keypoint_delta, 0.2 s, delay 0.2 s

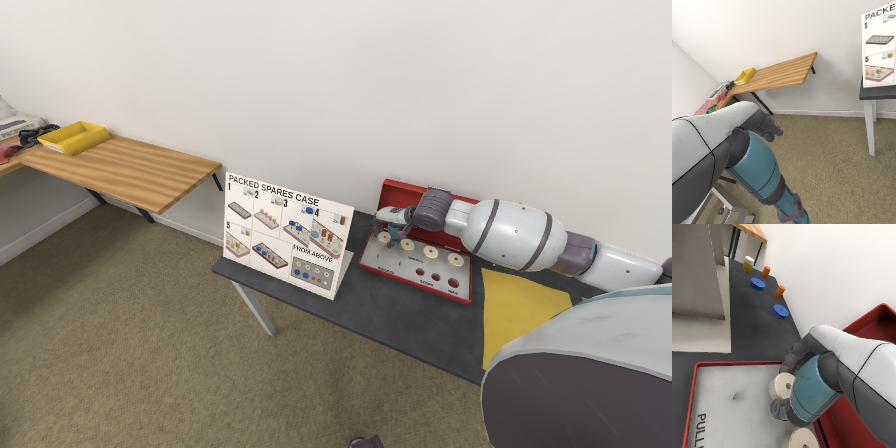R 172 642 511, 0 100 0, -53 0 85, 40, tips 22 29 153, 30 89 154, 5 90 154. L -634 372 21, 0 100 0, 38 0 -93, 119, tips 21 13 152, 30 -130 154, 6 -130 154. Base. Head -22 48. Camera 1485, 0 74 67, 100 0 0

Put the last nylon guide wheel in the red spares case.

R500506500492501513508501487t502521495i500486497m500491498 L500500500 E500500
